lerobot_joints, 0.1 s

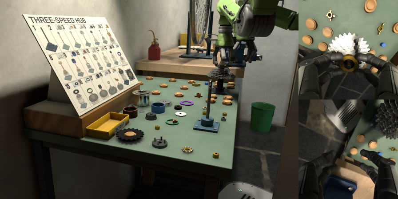R joints -9 -57 46 120 125 142 84, 240 -174 936, 0 0 -100, 65 76 0, 56, tips 19 -36 147, 18 36 147, -18 36 146, -18 -36 146. L joints -48 -46 63 90 129 136 -46, 255 0 917, 0 0 -100, 73 -69 0, 22, tips 19 20 131, 18 -18 131, -18 -17 131, -18 19 130. Torso joints 797. Base. Camera -244 1046 1111, 64 -71 -30, -74 -67 1
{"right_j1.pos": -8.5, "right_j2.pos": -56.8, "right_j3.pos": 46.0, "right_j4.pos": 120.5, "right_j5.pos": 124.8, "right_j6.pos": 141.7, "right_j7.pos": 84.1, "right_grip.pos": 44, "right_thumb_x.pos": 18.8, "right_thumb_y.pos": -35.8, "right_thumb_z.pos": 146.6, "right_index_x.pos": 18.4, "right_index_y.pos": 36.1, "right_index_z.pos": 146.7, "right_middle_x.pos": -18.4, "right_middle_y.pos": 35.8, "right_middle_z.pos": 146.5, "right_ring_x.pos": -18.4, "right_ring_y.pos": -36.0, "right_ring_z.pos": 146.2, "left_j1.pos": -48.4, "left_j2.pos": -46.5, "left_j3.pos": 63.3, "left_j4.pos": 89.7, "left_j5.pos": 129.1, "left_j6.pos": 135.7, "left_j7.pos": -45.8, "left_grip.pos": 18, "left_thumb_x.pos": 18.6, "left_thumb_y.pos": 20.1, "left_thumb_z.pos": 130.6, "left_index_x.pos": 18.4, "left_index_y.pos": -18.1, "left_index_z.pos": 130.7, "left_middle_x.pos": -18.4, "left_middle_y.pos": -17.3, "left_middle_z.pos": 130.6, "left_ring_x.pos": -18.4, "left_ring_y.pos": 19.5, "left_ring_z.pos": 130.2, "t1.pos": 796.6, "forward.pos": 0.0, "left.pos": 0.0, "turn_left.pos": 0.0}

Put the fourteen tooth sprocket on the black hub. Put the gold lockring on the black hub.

{"right_j1.pos": -8.6, "right_j2.pos": -56.8, "right_j3.pos": 46.0, "right_j4.pos": 120.5, "right_j5.pos": 124.8, "right_j6.pos": 141.7, "right_j7.pos": 84.1, "right_grip.pos": 44, "right_thumb_x.pos": 18.8, "right_thumb_y.pos": -35.6, "right_thumb_z.pos": 146.6, "right_index_x.pos": 18.4, "right_index_y.pos": 35.8, "right_index_z.pos": 146.7, "right_middle_x.pos": -18.4, "right_middle_y.pos": 35.8, "right_middle_z.pos": 146.5, "right_ring_x.pos": -18.4, "right_ring_y.pos": -36.6, "right_ring_z.pos": 146.2, "left_j1.pos": -48.4, "left_j2.pos": -49.4, "left_j3.pos": 67.6, "left_j4.pos": 86.7, "left_j5.pos": 131.1, "left_j6.pos": 132.7, "left_j7.pos": -71.3, "left_grip.pos": 6, "left_thumb_x.pos": 18.5, "left_thumb_y.pos": 13.5, "left_thumb_z.pos": 127.6, "left_index_x.pos": 18.4, "left_index_y.pos": -5.2, "left_index_z.pos": 123.7, "left_middle_x.pos": -18.4, "left_middle_y.pos": -6.3, "left_middle_z.pos": 125.6, "left_ring_x.pos": -18.4, "left_ring_y.pos": 5.5, "left_ring_z.pos": 122.3, "t1.pos": 796.5, "forward.pos": 0.0, "left.pos": 0.0, "turn_left.pos": 0.0}
